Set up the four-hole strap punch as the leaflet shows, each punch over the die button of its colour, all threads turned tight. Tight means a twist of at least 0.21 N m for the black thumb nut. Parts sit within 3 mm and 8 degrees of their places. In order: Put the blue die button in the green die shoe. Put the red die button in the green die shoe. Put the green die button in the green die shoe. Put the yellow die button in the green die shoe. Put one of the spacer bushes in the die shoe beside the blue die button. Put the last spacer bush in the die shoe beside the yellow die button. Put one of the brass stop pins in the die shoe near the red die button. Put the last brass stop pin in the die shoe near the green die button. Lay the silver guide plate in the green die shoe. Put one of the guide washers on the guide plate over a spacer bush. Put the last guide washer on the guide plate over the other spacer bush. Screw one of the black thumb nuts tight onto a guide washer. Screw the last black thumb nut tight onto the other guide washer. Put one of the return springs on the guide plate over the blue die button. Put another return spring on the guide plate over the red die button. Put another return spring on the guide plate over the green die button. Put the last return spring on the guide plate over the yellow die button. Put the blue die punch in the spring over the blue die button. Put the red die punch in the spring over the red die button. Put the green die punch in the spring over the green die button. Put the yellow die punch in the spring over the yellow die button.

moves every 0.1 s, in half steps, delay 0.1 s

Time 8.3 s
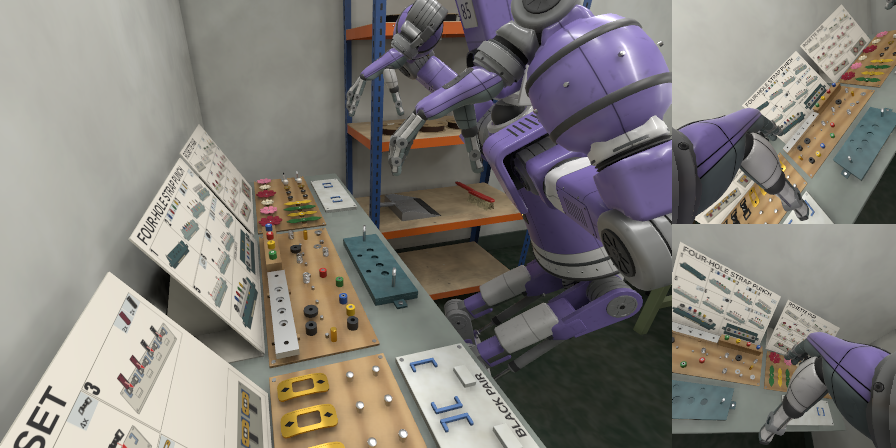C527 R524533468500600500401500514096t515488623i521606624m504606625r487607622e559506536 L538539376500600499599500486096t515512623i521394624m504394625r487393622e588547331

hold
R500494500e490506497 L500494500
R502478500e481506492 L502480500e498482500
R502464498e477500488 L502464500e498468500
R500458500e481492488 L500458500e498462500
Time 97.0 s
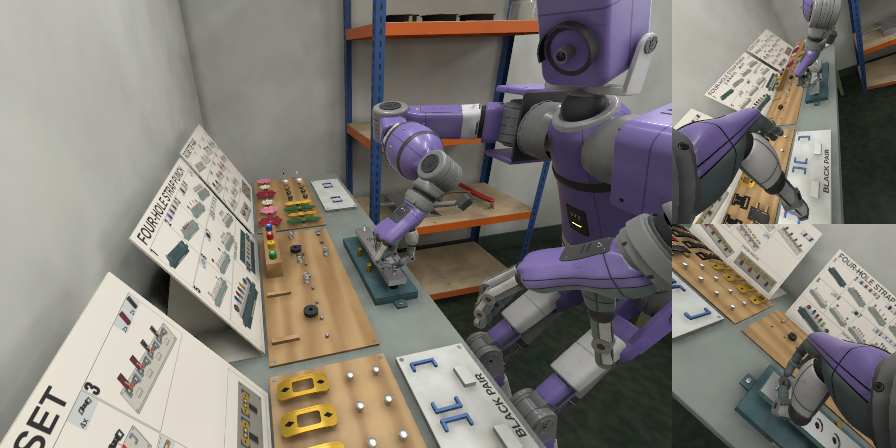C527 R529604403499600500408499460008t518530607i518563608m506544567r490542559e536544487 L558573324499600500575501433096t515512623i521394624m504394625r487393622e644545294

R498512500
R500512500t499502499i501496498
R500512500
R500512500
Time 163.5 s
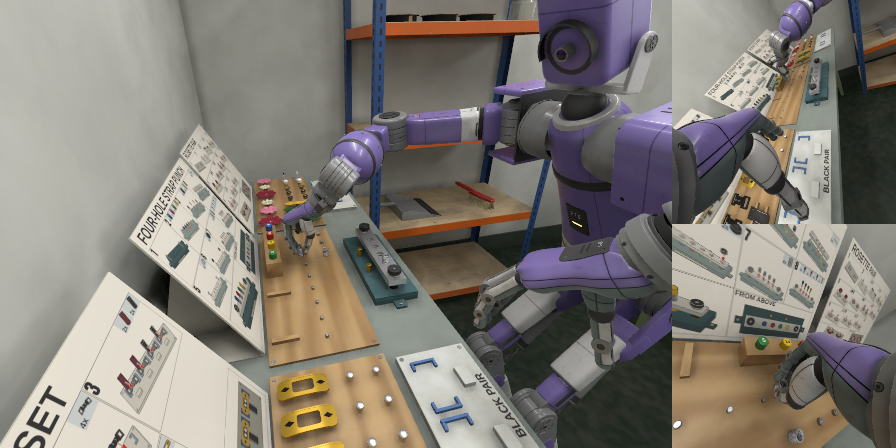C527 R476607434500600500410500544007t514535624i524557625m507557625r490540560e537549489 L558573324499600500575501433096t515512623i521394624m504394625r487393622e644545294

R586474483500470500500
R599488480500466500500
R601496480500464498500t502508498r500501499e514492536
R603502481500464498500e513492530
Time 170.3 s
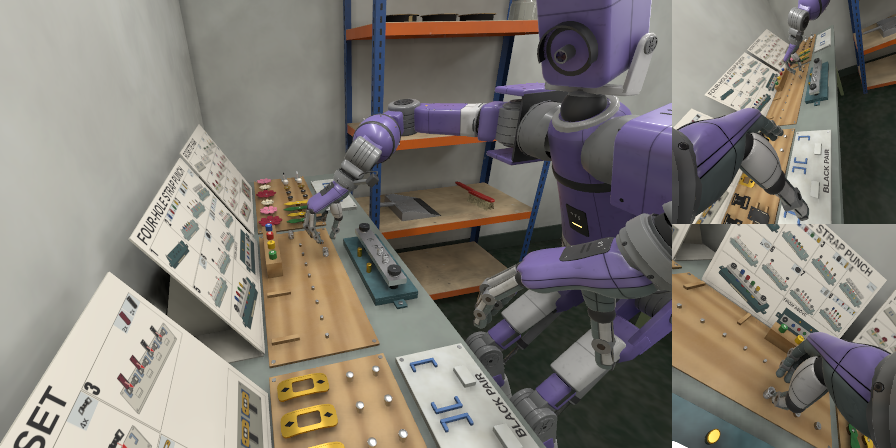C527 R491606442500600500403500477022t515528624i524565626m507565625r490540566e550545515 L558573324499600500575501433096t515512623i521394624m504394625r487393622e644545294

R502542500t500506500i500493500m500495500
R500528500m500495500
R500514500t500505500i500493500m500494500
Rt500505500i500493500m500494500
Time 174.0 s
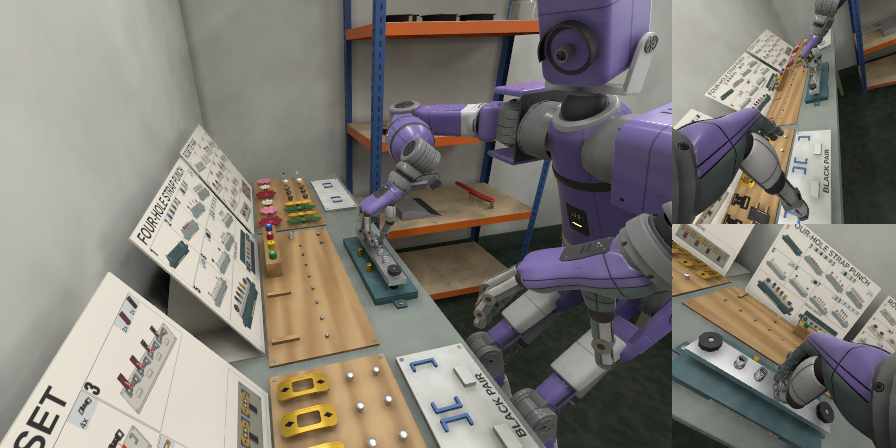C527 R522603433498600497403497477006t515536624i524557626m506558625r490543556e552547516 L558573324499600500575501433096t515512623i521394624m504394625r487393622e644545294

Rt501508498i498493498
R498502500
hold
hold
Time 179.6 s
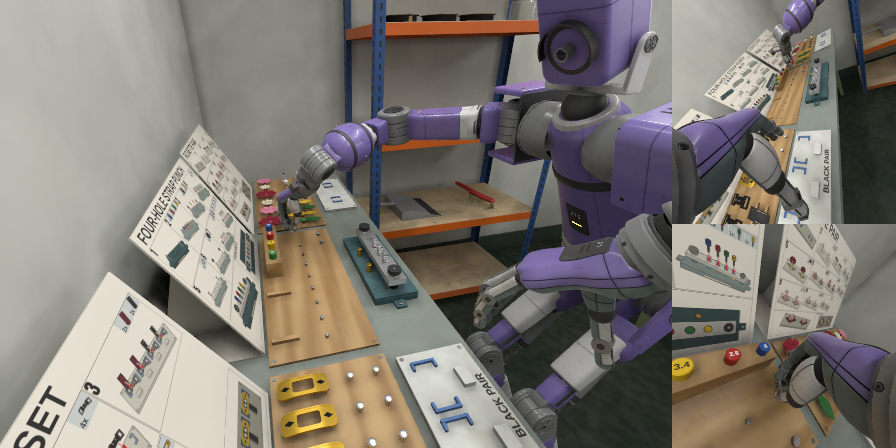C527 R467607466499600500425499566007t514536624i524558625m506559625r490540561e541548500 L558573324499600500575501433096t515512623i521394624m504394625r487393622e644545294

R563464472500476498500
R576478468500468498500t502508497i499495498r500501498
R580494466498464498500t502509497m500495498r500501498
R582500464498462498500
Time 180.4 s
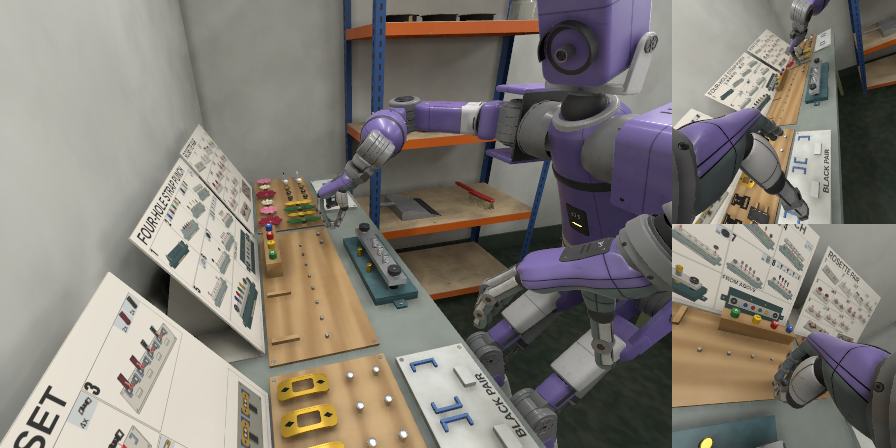C527 R498600452499600500403499526007t515536624i524558625m506559625r490543556e551543515 L558573324500600500575501433096t515512623i521394624m504394625r487393622e644545294

R578500466500462498500
R572502469500462498500
R565502473498462498500
R546506481498462498500
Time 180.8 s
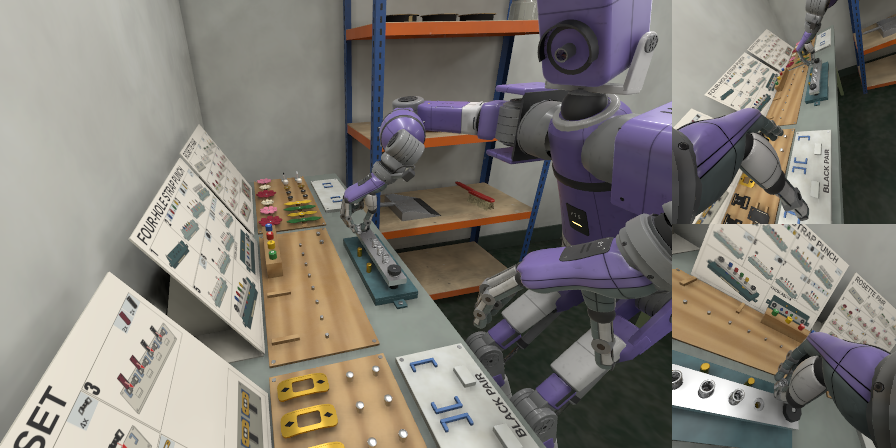C527 R514600445499600500400499498007t515536624i524558625m506559625r490543556e554544519 L558573324499600500575501433096t515512623i521394624m504394625r487393622e644545294

R530510485500464498500
R513508493500478500500
R504504498
hold
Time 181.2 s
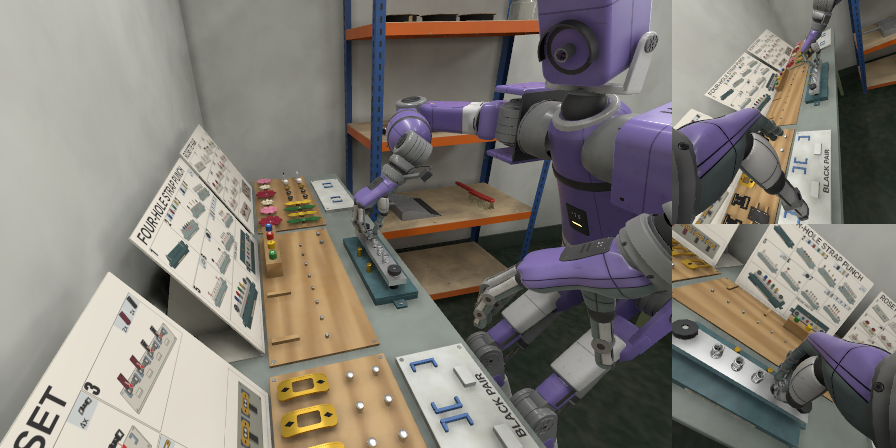C527 R520601442499600500403499477007t515536624i524558625m506559625r490543556e557545522 L558573324499600500575501433096t515512623i521394624m504394625r487393622e644545294

hold
hold
R500504500496500504500
R502510500491500507500
R504510502
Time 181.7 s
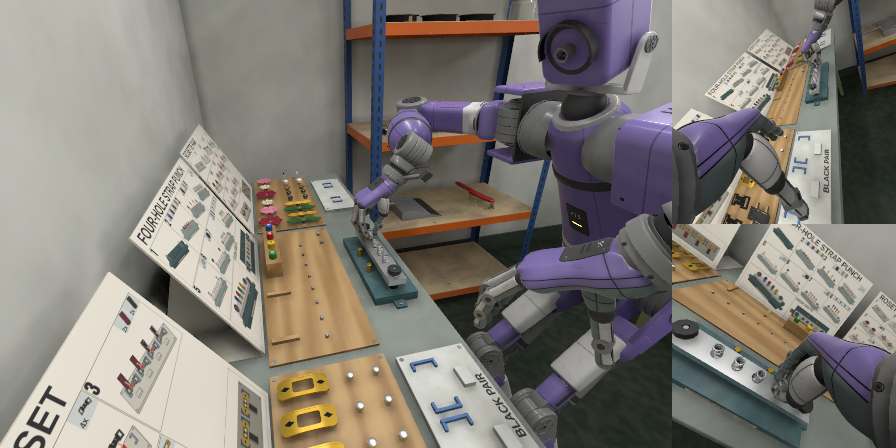C527 R520602442497600498403497477007t515536624i524558625m506559625r490543556e558545523 L558573324499600500575501433096t515512623i521394624m504394625r487393622e644545294

R500506502496500502500
hold
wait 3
R500500498
hold
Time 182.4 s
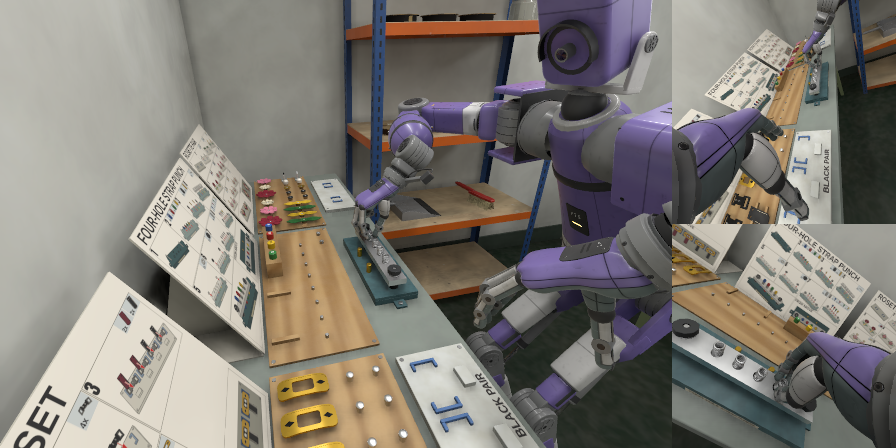C527 R520603442496600495403495477007t515536624i524558625m506559625r490543556e560546525 L558573324499600500575501433096t515512623i521394624m504394625r487393622e644545294

R502500500
hold
R500504500
R500506500
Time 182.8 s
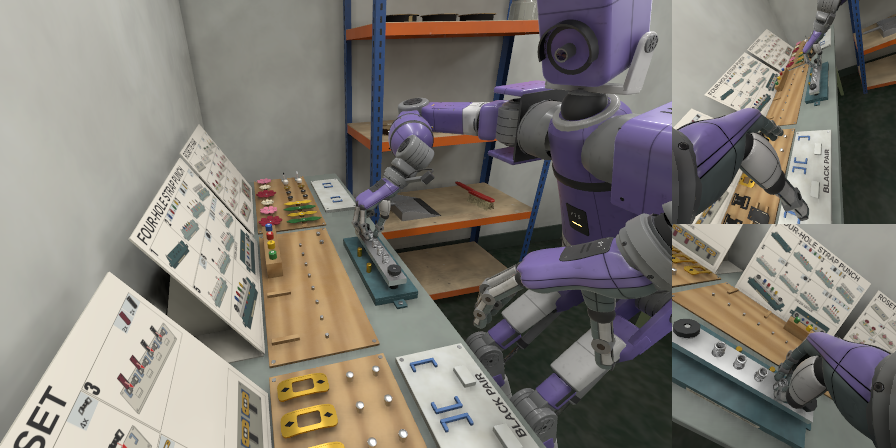C527 R520603442496600495403495477007t515536624i524558625m506559625r490543556e560546524 L558573324499600500575501433096t515512623i521394624m504394625r487393622e644545294

hold
hold
Rt502507499i499496499m500497499
R498502500t501503500i500498500m500499500
Rt500499500i500501500m500501500
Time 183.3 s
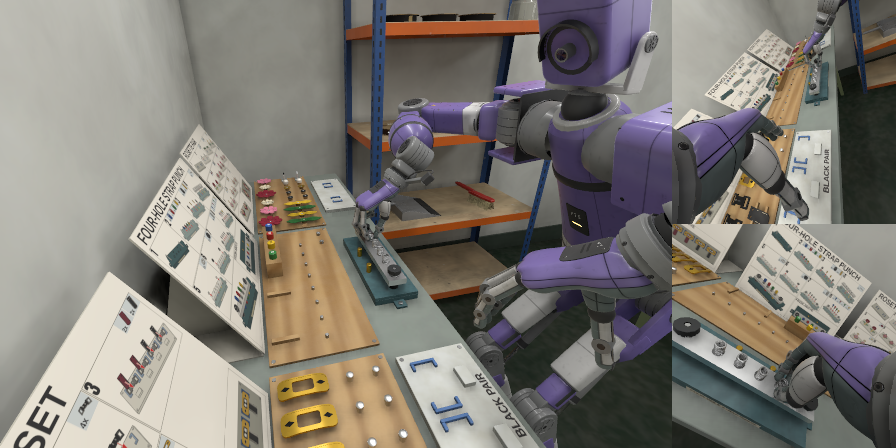C527 R520604442496600495403495477007t515536624i524558625m506559625r490543556e560547524 L558573324499600500575501433096t515512623i521394624m504394625r487393622e644545294

Ri500501500m500501500
Rt500498499i500502499m500502499
Rt500498500i500503500m500503500
Rt500496500i500504500m500504500
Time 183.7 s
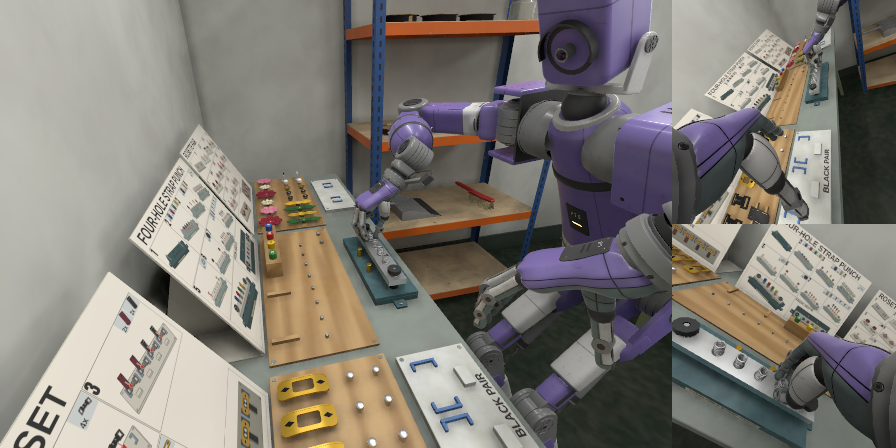C527 R520604442496600495403495477011t515534624i524560625m506561624r490543556e560547524 L558573324499600500575501433096t515512623i521394624m504394625r487393622e644545294

Rt500495500
Rm500501500
Rt500496500
R500498500m500499500
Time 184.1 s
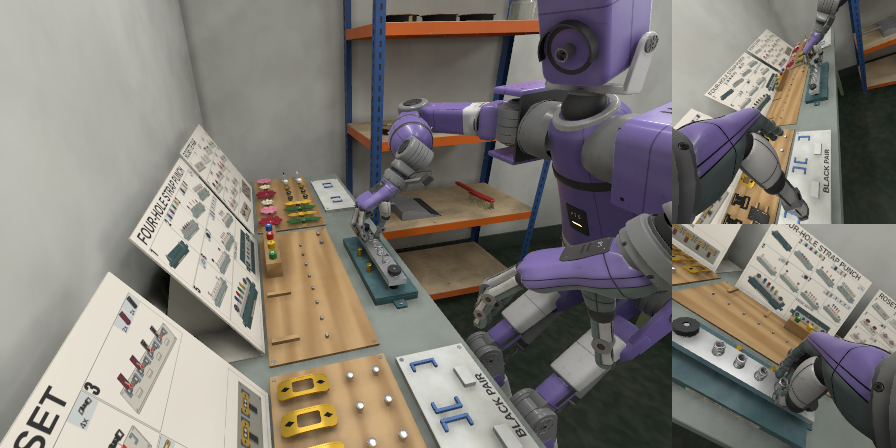C527 R520604442496600495403495477018t515531624i524563626m506564625r490543556e560547524 L558573324499600500575501433096t515512623i521394624m504394625r487393622e644545294

R500484500t500499500i500501500r500499501
R498468500t500498501i500504500m500503501r500498505
R487452505t500498501r500499505
R469444509m500504501r500499506
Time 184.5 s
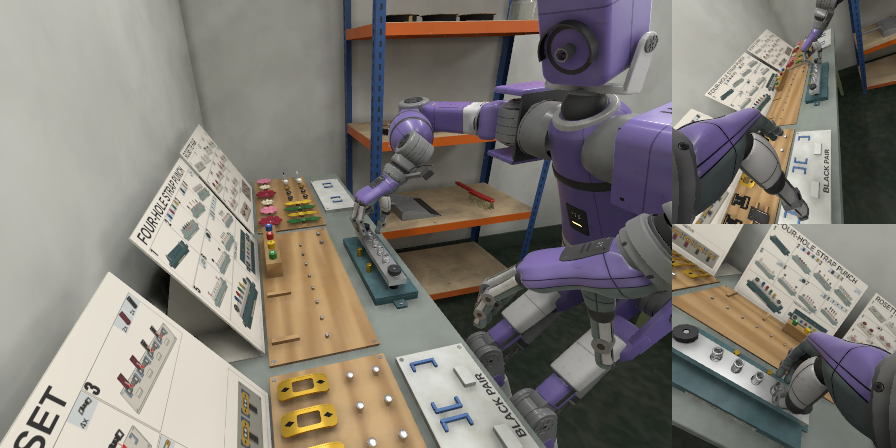C527 R520600442496600495403495477022t515528624i524565625m506564625r490541559e560546525 L558573324499600500575501433096t515512623i521394624m504394625r487393622e644545294

R440458516502500500500t500499500m500502500r500499505e498476498
R415482521502500498500r500499504e493484493
R405496526e491496491
R403500526r500500501e487498489
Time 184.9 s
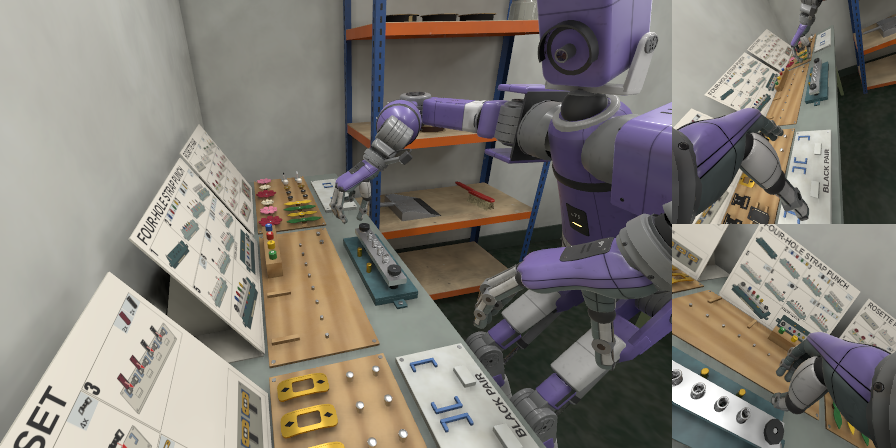C527 R506593446497600496403496477025t515527624i524567626m507567625r490540565e560541524 L558573324499600500575501433096t515512623i521394624m504394625r487393622e644545294

R403500528502500500500
R401500528
R403498526502500500500
R403502526502500498500
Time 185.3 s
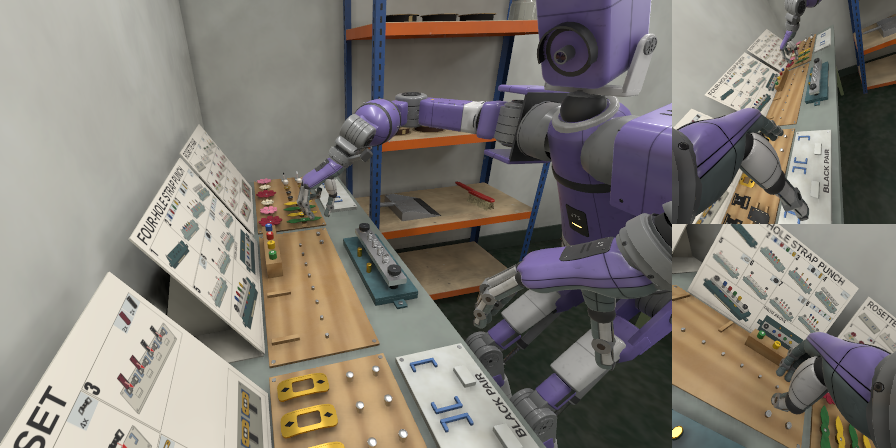C527 R485592452498600497403497477026t515527624i524567626m507567625r490540566e556541521 L558573324499600500575501433096t515512623i521394624m504394625r487393622e644546294

R401500526
R403500526502502500500
R409500525502502500500
R419502522502500500500
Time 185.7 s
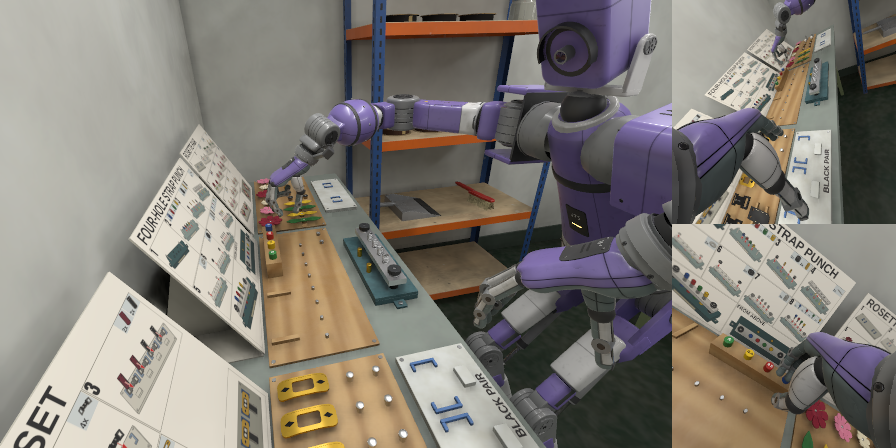C527 R464592458500600498403499477026t515527624i524567626m507567625r490540566e548541512 L558573324499600500575500433096t515512623i521394624m504394625r487393622e644546294

R436502517504500500500
R455500511
R477500506502500500500
hold
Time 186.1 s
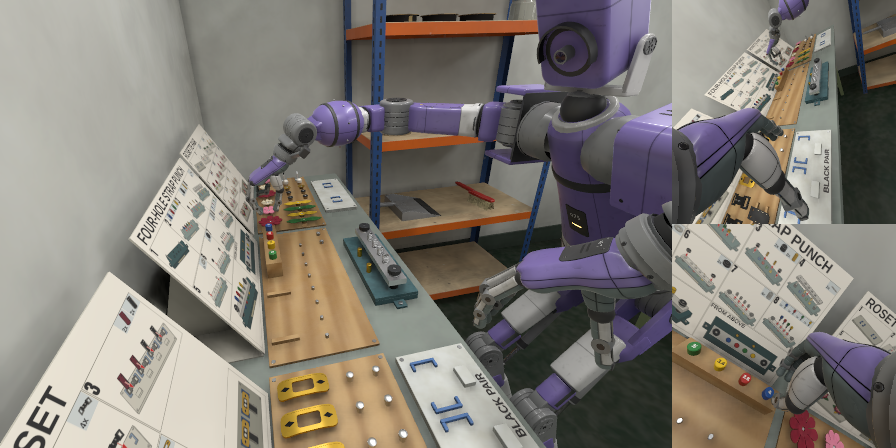C527 R452592462500600500403500477026t515527624i524567626m507567625r490540566e542542502 L558573324499600500575500433096t515512623i521394624m504394625r487393622e644546294

R500502500
hold
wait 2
R500514500
R498530500e498506496
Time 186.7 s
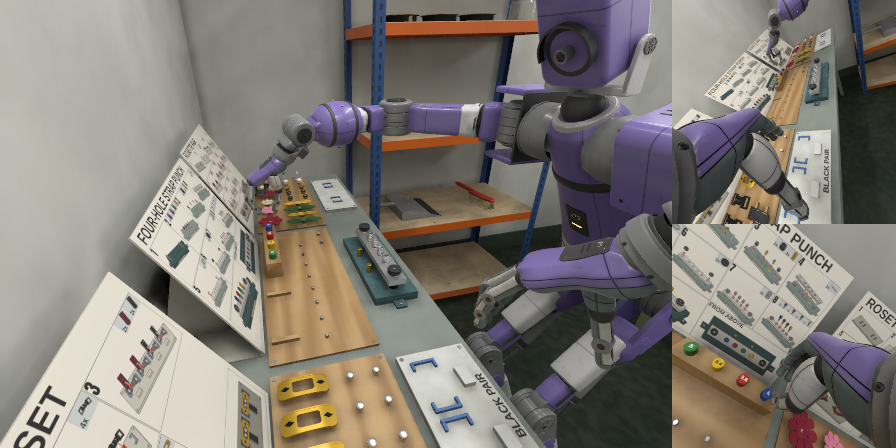C527 R451593462500600500403500477026t515527624i524567626m507567625r490540566e542543501 L558573324499600500575501433096t515512623i521394624m504394625r487393622e644546294

R498546498
R500550498t500503500i500497500m500497500
R500544500t500505500i500494500m500495500
R500528500m500495500
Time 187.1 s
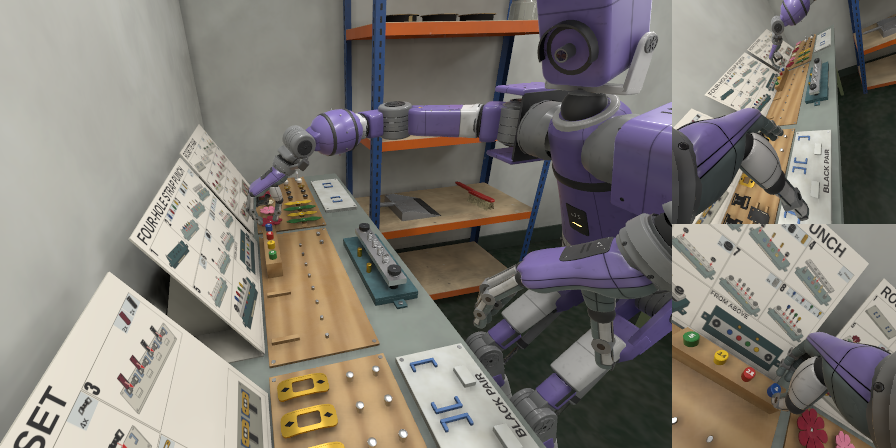C527 R451601461500600500403500477025t515527624i524567626m507567625r490540566e541545500 L558573324499600500575501433096t515512623i521394624m504394625r487393622e644545294

Rt500504500i500494500m500495500
R500504500t500504500i500494500m500495500
Rt500504500i500494500m500495500
Rt500501500i499498500m500499500
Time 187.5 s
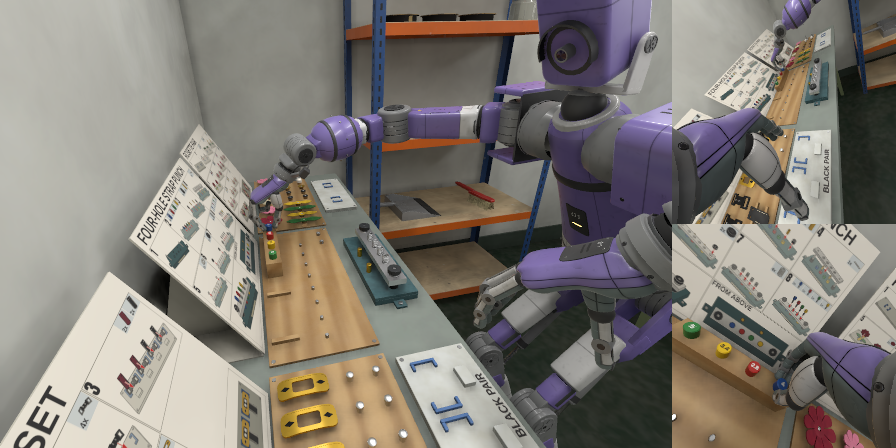C527 R451605462500600500403500477014t515531625i524560626m507561626r490540566e541547500 L558573324499600500575501433096t515512623i521394624m504394625r487393622e644545294

Rt501506498i499497498m500498498
Rt501511497i499496498m499496498r500500498
Rt502514496i499494498m499495498r500500497
R500490500t501512496
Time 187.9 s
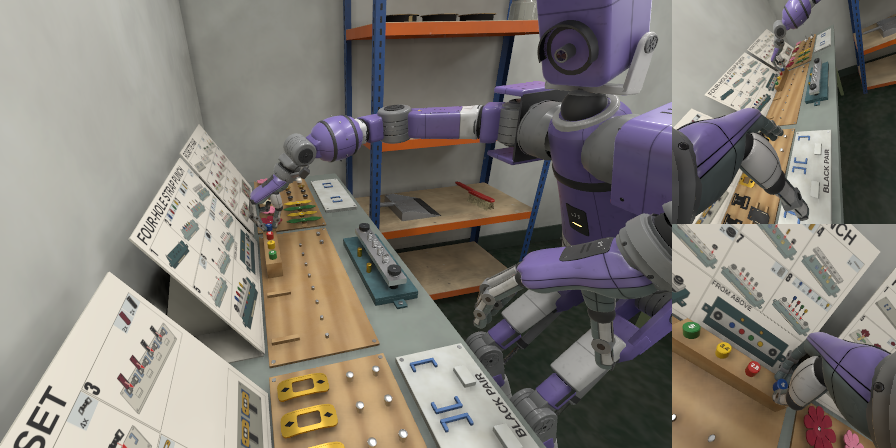C527 R451605461500600500403500477012t515532625i524559626m506560625r490540565e541547500 L558573324499600500575501433096t515512623i521394624m504394625r487393622e644545294

R500472500i498493498m500494498r500500497
R502446498i498492497r500500497
R509422495
R530426481t501512497r500500497
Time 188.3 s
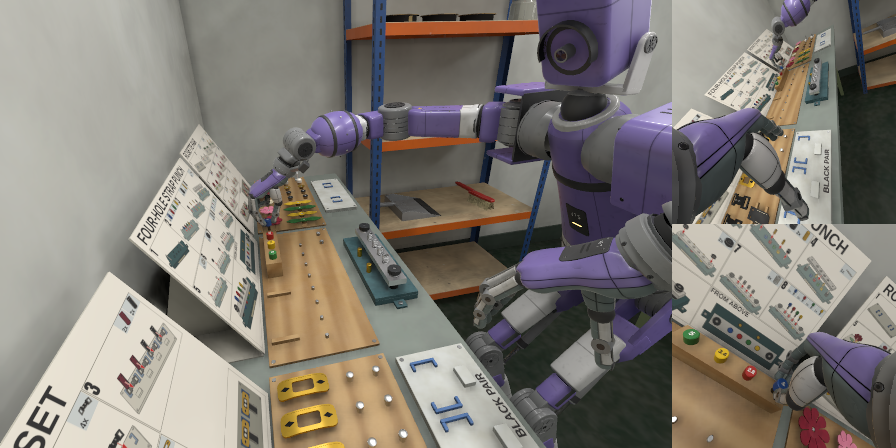C527 R451599461500600500403500477011t515533624i524559626m506559626r490540561e542545501 L558573324500600500575501433096t515512623i521394624m504394625r487393622e644545294

R562452462
R586480451r500501497
R594492446
R594498444
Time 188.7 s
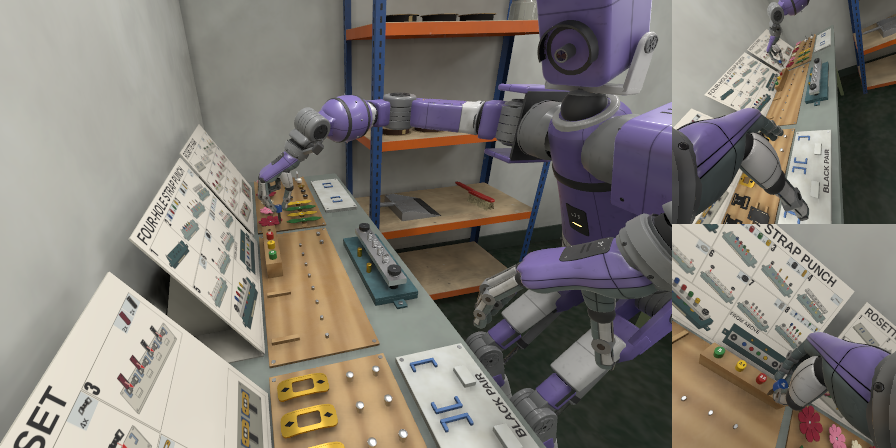C527 R463588454500600500403500477011t515532624i524558626m506559625r490540558e545539507 L558573324499600500575501433096t515512623i521394624m504394625r487393622e644545294

R597502442i499494498r500501499e512488517
R594502444
R594500444
R594500444r499501499
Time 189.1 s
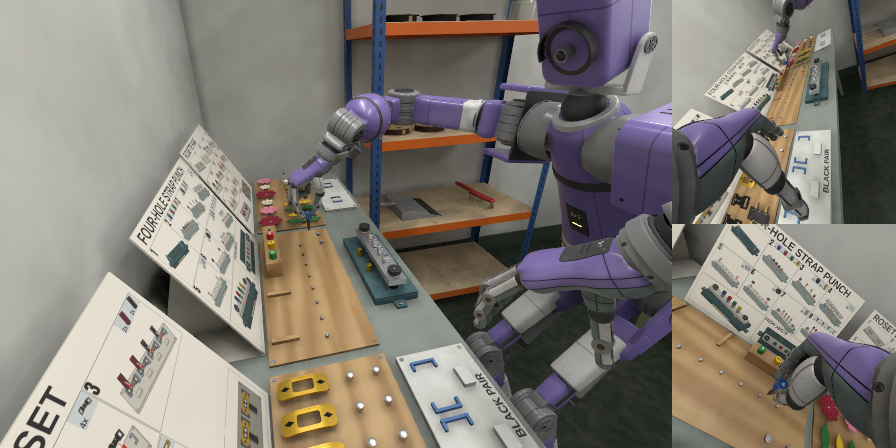C527 R483588442499600500403499477011t515533624i524559626m506559626r490542556e548537512 L558573324500600500575501433096t515512623i521394624m504394625r487393622e644545294

R594500444
R594500444
R597500442
R592500443
